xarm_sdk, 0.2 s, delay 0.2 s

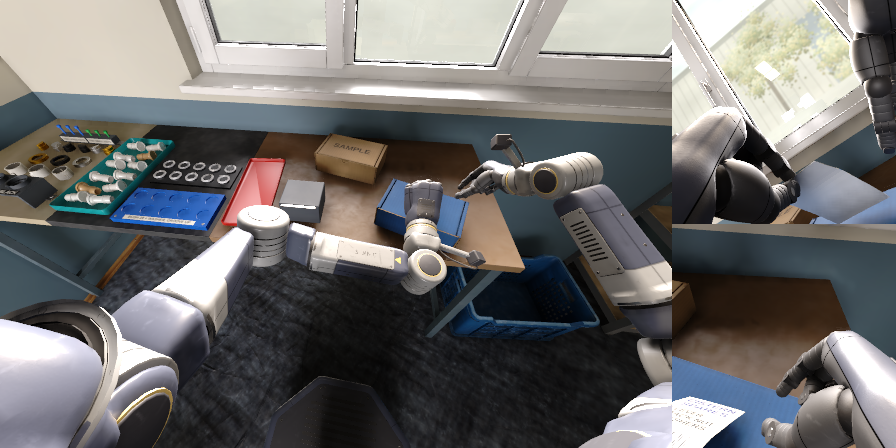R 630 -229 145, 15 48 -87, 95 -31 0, 12, tips 15 28 125, 16 66 126, 6 44 74, -10 40 67, -22 39 60. L 584 -126 163, 85 -2 -53, -53 1 -85, 0, tips 15 -41 124, 17 -52 125, 6 -45 63, -10 -42 56, -22 -41 51. Base. Head 10 50. Camera 110 11 574, 63 11 -77, 17 -99 0
right.set_servo_cartesian([630.0, -228.9, 145.3, -180.0, -30.1, 71.9])
right.set_gripper_position(104)
right.move_thumb(15.4, 27.9, 124.5)
right.move_index(15.5, 65.7, 125.8)
right.move_middle(6.4, 43.7, 74.2)
right.move_ring(-9.9, 39.9, 66.5)
right.move_little(-21.7, 38.9, 59.9)
left.set_servo_cartesian([583.8, -126.0, 162.5, -122.3, -0.1, -91.5])
left.set_gripper_position(0)
left.move_thumb(15.4, -41.4, 123.5)
left.move_index(16.6, -52.0, 125.2)
left.move_middle(6.5, -45.0, 62.8)
left.move_ring(-10.0, -42.3, 56.1)
left.move_little(-21.8, -41.4, 50.8)
base.move(0.0, 0.0, 0.0)
head.move(9.9, 50.1)

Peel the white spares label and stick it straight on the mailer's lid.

right.set_servo_cartesian([630.1, -228.7, 145.4, -179.9, -30.1, 71.9])
right.set_gripper_position(106)
right.move_thumb(15.5, 27.9, 124.6)
right.move_index(15.4, 66.1, 125.8)
right.move_middle(6.2, 43.8, 73.7)
right.move_ring(-10.0, 39.9, 66.6)
right.move_little(-21.5, 39.0, 60.0)
left.set_servo_cartesian([582.7, -138.0, 144.5, -122.3, -0.2, -91.6])
left.move_thumb(15.9, -49.0, 120.8)
left.move_index(18.1, -42.2, 120.9)
left.move_ring(-10.3, -41.7, 56.4)
left.move_little(-21.3, -40.9, 51.0)
base.move(-0.2, 0.1, 0.0)
head.move(9.8, 50.1)
